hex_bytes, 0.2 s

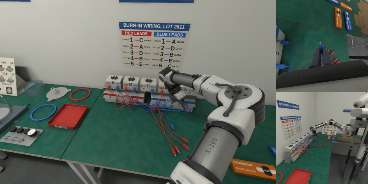R 269 497 470, 55 75 -37, 6 -47 -88, 9. Base. Head 7 39. Camera 658, 0 63 78, 100 0 0

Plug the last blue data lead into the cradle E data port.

8C37B57DE8199EA4C2FFF800800800800800
